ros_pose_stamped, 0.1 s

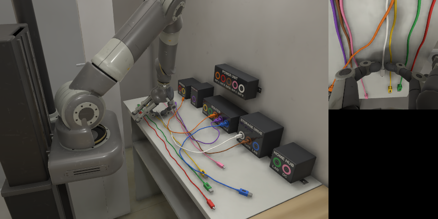R 392 421 4, -6 19 -98, -99 -11 4, 9, tips 0 -18 157, 30 124 156, 0 15 160, -30 123 158. Camera 123 -699 648, 22 85 -47, 97 -25 0
pose: {position: {x: 0.3919, y: 0.4207, z: 0.0045}, orientation: {x: -0.739, y: 0.665, z: 0.088, w: 0.051}}
gripper: {position: 0.0094}
thumb: {thumb_x: 0.0000, thumb_y: -0.0178, thumb_z: 0.1574}
index: {index_x: 0.0303, index_y: 0.1245, index_z: 0.1564}
middle: {middle_x: 0.0000, middle_y: 0.0149, middle_z: 0.1602}
ring: {ring_x: -0.0303, ring_y: 0.1234, ring_z: 0.1582}

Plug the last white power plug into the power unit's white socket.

pose: {position: {x: 0.3923, y: 0.4207, z: 0.0036}, orientation: {x: -0.739, y: 0.666, z: 0.088, w: 0.051}}
gripper: {position: 0.0019}
thumb: {thumb_x: 0.0000, thumb_y: -0.0151, thumb_z: 0.1576}
index: {index_x: 0.0303, index_y: 0.1243, index_z: 0.1569}
middle: {middle_x: 0.0000, middle_y: 0.0098, middle_z: 0.1601}
ring: {ring_x: -0.0303, ring_y: 0.1258, ring_z: 0.1562}
